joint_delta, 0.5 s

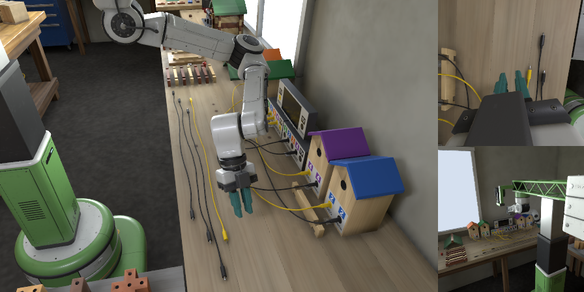R joints -2 74 104 106 -55 -61 -38, 588 -414 93, 12 -41 -90, -97 -26 0, 20. Torso joints 527. Base. Camera 422 -940 712, 15 79 -60, 98 -19 0

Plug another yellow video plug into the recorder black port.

R524491545498478563618500 B500500500
